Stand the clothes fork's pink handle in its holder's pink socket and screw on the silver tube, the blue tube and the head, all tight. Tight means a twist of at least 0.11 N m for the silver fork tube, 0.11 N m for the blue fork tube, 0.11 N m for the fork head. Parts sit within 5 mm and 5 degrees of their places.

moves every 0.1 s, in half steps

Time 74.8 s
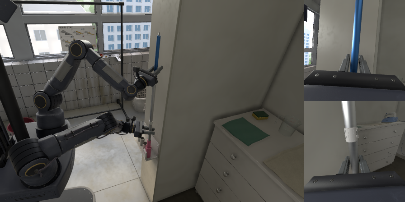C533 R520716496599514503503500400027e453656437 L517603501562467571576500434025e420584485

L495496498499490498500
R498496501499492498500 L499496498499510498500
R498496504499478498492 L502496495502524499493
R499496507500464500500 L505496493502540499500
R498496513500450500500 L509496488501558497500
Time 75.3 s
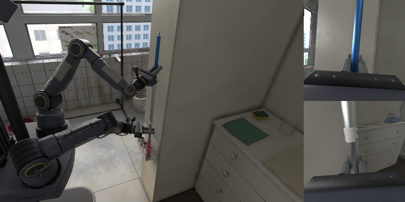C533 R520716497598514512512500401019e456652435 L518603500568466565570500428017e416582488

R496496514500442500500 L507496484500566500500
R493498513500440500500e538464446 L506498483500568500500
R493500511500440500500e536474445 L504498482500570500500
R491498512500438500500 L503498480502572499500
R488498511500438500500 L498496480502570499500
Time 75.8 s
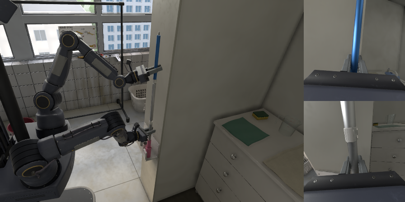C533 R518716501577514563563500422019e466642421 L520603496593465512513499401017e402578502

R487498510500438500500 L498498480500570500500
R486498508501438502500 L496498481500570500500
R487498505502438499500 L494498481502572499500
R486498503502440499500 L490498483502570499500e536532530
R485498502502438499500e503530498 L488498484502570499500
